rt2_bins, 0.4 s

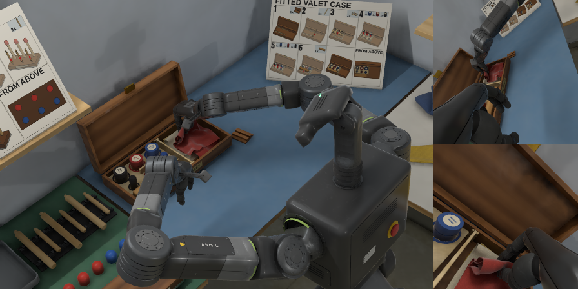R 720 -110 63, 21 0 -98, 98 0 21, 0, tips 14 34 125, 24 47 125, 6 48 125, -10 43 56, -22 42 51. L 431 158 182, 0 0 -100, -53 85 0, 43, tips 15 -18 124, 24 -76 125, 6 -76 125, -10 -40 66, -21 -40 59. Base. Camera -484 926 1496, 51 -51 -69, -73 -68 -5

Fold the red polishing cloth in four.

0 120 128 144 127 136 128 255 128 128 128 128 128 128 128 128 128 128 128 128 128 128 128 128 128 128 128 128 128 140 128 128 128 128 128 128 128 128 128 128 128 128 128 128 128 128 128 128
